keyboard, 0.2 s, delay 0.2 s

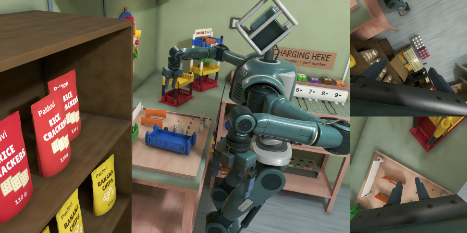R 8 571 1632, -11 97 20, 88 0 48, 34. L 198 536 710, -1 100 0, 64 1 -77, 110. Base. Camera 1580, 3 42 91, 100 -7 0

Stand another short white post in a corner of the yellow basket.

R> d8 f15 s43 k1 l1
